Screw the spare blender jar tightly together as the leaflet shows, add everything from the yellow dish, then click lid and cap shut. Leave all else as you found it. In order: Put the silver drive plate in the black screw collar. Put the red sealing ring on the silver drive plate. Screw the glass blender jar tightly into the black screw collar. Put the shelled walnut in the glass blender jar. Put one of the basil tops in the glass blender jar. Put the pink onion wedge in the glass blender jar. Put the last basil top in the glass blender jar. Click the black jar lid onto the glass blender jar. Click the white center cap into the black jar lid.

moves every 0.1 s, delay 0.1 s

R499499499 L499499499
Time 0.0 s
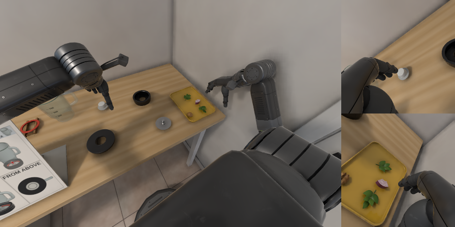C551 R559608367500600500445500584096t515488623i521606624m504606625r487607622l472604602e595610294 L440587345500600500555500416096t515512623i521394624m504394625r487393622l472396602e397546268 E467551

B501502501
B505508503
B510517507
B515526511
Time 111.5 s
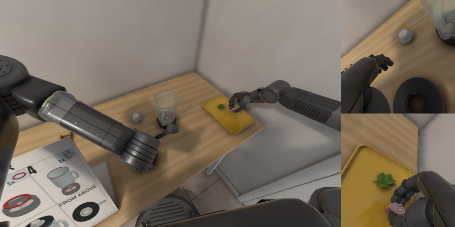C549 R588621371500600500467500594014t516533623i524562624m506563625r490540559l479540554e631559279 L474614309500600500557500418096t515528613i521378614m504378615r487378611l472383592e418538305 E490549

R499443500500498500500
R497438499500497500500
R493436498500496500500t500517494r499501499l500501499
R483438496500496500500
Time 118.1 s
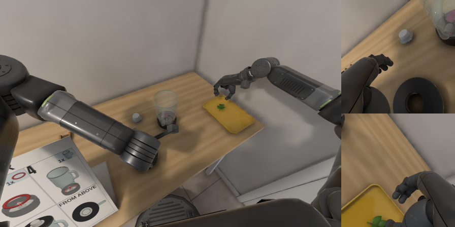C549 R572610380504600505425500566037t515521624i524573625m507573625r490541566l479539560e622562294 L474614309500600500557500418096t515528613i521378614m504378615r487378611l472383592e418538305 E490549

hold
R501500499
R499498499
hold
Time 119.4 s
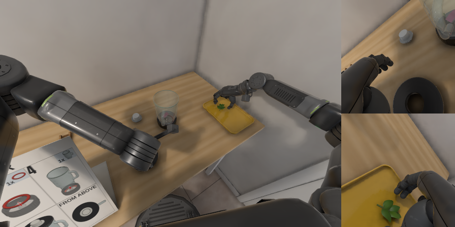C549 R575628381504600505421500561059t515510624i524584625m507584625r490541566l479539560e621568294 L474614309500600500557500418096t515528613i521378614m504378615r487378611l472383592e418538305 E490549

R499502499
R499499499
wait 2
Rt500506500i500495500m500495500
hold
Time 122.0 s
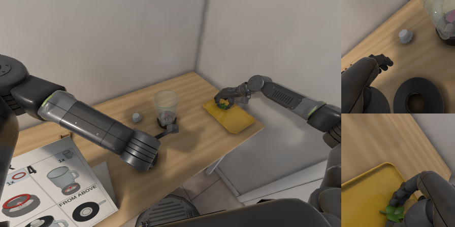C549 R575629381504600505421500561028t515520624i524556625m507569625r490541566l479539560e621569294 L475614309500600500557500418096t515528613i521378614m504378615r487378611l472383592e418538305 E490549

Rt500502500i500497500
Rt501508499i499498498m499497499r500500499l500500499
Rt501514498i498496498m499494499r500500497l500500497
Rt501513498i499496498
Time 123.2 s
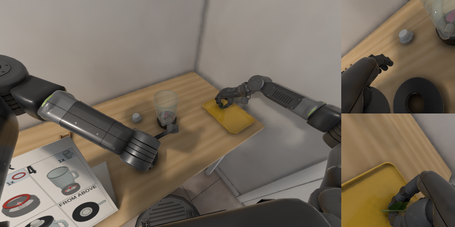C549 R575629381504600505421500561004t516534623i523548625m506560624r491541558l479540553e621569294 L474614309500600500557500418096t515528613i521378614m504378615r487378611l472383592e418538305 E490549

R499482499t501505499m500497500l500501499
R500469499r499501499l500501499
R500459499500501500500
R499447499499502500500t501506498i499496498r500501499l500501499
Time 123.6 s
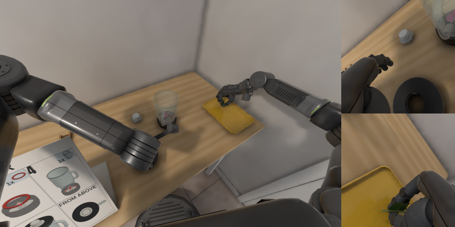C549 R575621381504600506421500561002t515535623i523546624m506557624r490542557l478541552e622565294 L474614308500600500557500418096t515528613i521378614m504378615r487378611l472383592e418538305 E490549

R498439498499504501500m500498499r500501499e503478502
R494434498499505501500
R488435495499505501500
R476441491499505500500
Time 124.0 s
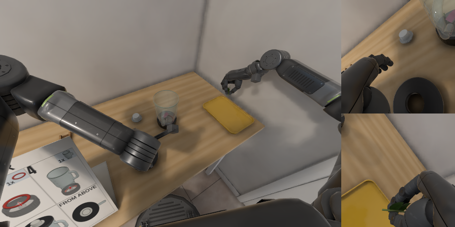C549 R574597381503600504425500566001t516535623i524546624m506557624r490543556l478542551e623557295 L474614309500600500557500418096t515528613i521378614m504378615r487378611l472383592e418538305 E490549

R464448487499505501500
R451463484499505501500t501507498i498495498
R443477481499505501500t501508498i497494498m500498499
R437488479499505500500t501510497i497493497m500497499
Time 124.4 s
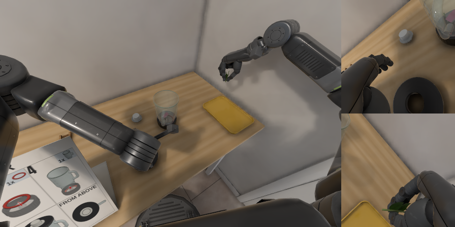C549 R558578375502600503429500571001t516536623i524546624m506557624r490543556l478542551e619554300 L474614309500600500557500418096t515528613i521378614m504378615r487378611l472383592e418538305 E490549

R437495479499505501500e482495520
R437498479499505501500t502510497m500497499
R437500478499505501500
R436500478500505501500
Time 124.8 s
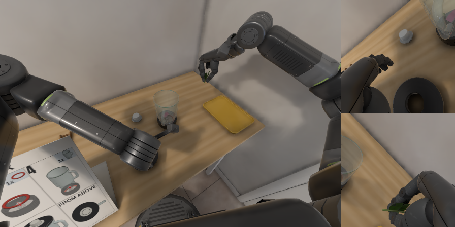C549 R533576367502600501435500576000t515536623i524546624m506555623r490543556l478542551e609551310 L475613308500600500557500418096t515528613i521378614m504378615r487378611l472383592e418537305 E490549

R438501479500506501500
R442502480499506501500
R450502482499505501500
R461502486499503501500
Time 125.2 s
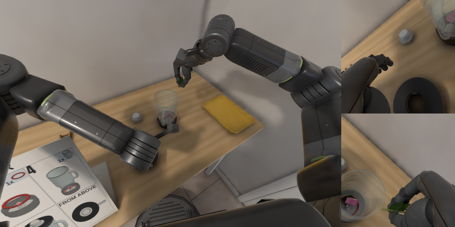C549 R508577359501600500441500581000t516536623i524546624m506555623r490543556l478542551e594551320 L475614308500600500557500418096t515528613i521378614m504378615r487378611l472383592e419537305 E490549

R472502490500502501500e477495510
R485501494e488497505
R494499497
hold
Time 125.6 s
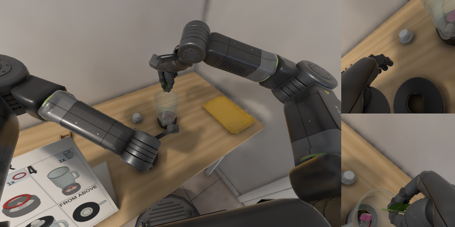C549 R499578356500600500443500582000t516536623i524546624m506555623r490543556l478542551e588551323 L475614308500600500557500418096t515528613i521378614m504378615r487378611l472383592e419538305 E490549

hold
R500508497 Lt500501499i500501500r500499500
R500517496500501499500 Lt500498501i500503501m500501500
R500527496 Lt500501500i500501500m501500500
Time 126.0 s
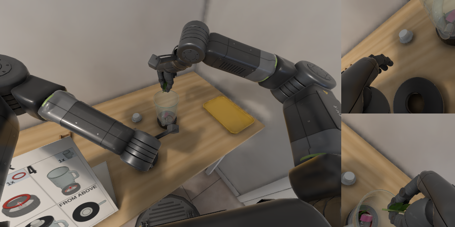C549 R498580355500600500443500582000t516536623i524546624m506555623r490543556l478542551e588552323 L475614308500600500557500418096t515529613i521379614m504378615r487377611l472383592e419538305 E490549

R499530498 Lt500496502i500502501m500501500
R499528498 Lt500490505i500505503m500503501
R499520498 Lt500501499i500498499m500499500
R499510498t503511497i497492497m500499500
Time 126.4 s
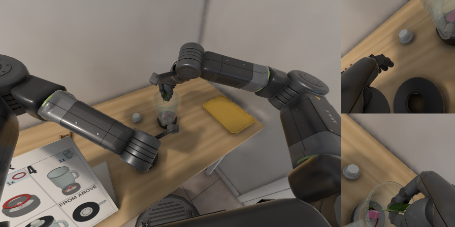C549 R498592355501600500444500583000t516536623i524546624m506555623r490543556l478542551e589558322 L475614308500600500557500418096t515522617i521383616m504380616r487377611l472383592e419538305 E490549

hold
R500499499m500497499
R500499499
hold
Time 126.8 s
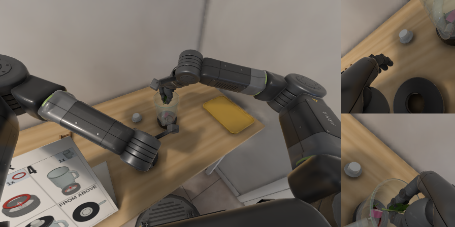C549 R498594355500600500444500583000t516536623i525546624m506555624r490543556l478542551e589559322 L475614308500600500557500418096t515528614i521379614m504378615r487377611l472383592e419538305 E490549

hold
hold
L501499498
hold
Rt502512496i495491496
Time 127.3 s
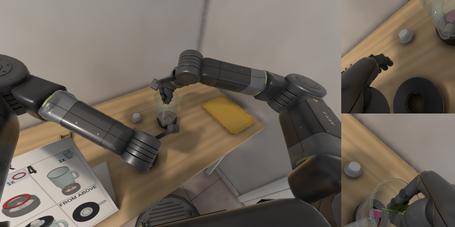C549 R498594355500600500444500583000t516536623i525546624m506555624r490543556l478542551e589559322 L475614308500600500557500418096t515527614i521379614m504378615r487377611l472383592e419538305 E490549

hold
hold
Rt502506498i499495498m500499500
Rt501500500i501499500m500501500
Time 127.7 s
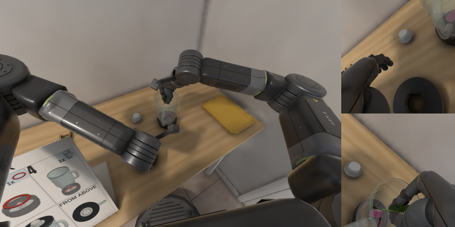C549 R498594355500600500444500583000t515536623i522547624m506554624r490543556l478542551e589559322 L475614308500600500557500418096t515527614i521379614m504378615r487377611l472383592e419538305 E490549

Rt501499500i502501500m500502500
Rt501499500i501502501m500502500
Rt501499500i501503501m500503500
Rt501498500i501506502m500503500
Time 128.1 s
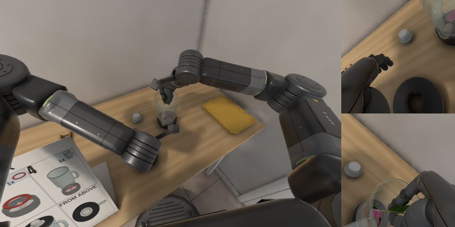C549 R498594355500600500444500583004t515533624i523547625m506557624r490543556l478542551e589559322 L475614308500600500557500418096t515527614i521379614m504378615r487377611l472383592e419538305 E490549

Rt501491500i501514500m500509501r500499504l500499503
Rt500486500i502524500m500514501
Ri501518500m500512501r500498507l501498505
Rt499495501i499512500l501499503
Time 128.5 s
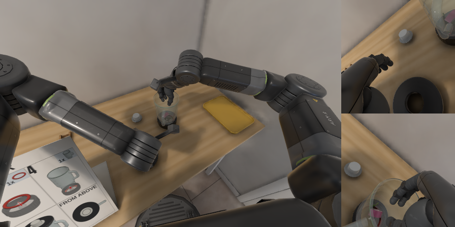C549 R498594355500600500444500583033t515521624i525568625m506570625r490541560l478540555e589559322 L475614308500600500557500418096t515527614i521379614m504378615r487377611l472383592e419538305 E490549

Rt500500501i499504500r500500503l500500503
Rr500500502l500500502
Rr500500502
Rr500500502l500500501
Rl501500501
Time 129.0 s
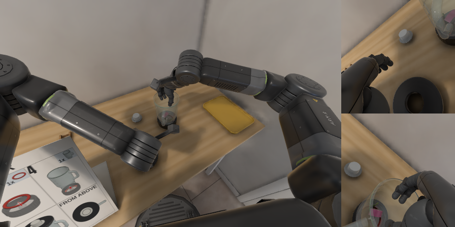C549 R498594355500600500444500583036t515521625i524572626m506572625r490541565l478540558e589559322 L475614308500600500557500418096t515527614i521379614m504378615r487377611l472383592e419538305 E490549

Rr500500501
hold
Rl500499501 Le502491500
Le509477499
Le517464497
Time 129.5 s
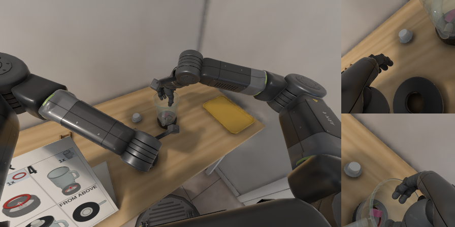C549 R498594355500600500444500583036t515521625i524572626m506572625r490540566l479539559e589559322 L475614308500600500557500418096t515527614i521379614m504378615r487377611l472383592e421534305 E490549

Le519462496
Le521463494
Le524464492
Le518474493
